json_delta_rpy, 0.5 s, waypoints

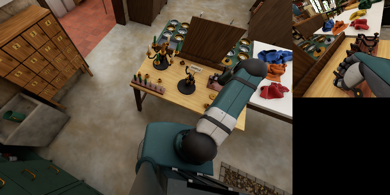R 695 -315 88, 77 26 -58, 2 -92 -38, 25, tips 15 27 124, 24 66 125, 6 67 125. Base. Camera 1 184 886, 43 8 -90, 17 -98 0

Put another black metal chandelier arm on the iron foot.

{"arm": {"position": {"x": 0.8, "y": 0.6, "z": -29.6}, "rotation": {"roll": 0.0, "pitch": 0.0, "yaw": 0.1}, "thumb": {"thumb_x": 0.0, "thumb_y": -0.2, "thumb_z": 0.0}, "index": {"index_x": 0.0, "index_y": 0.2, "index_z": -0.2}, "middle": {"middle_x": 0.0, "middle_y": -0.1, "middle_z": 0.0}}}
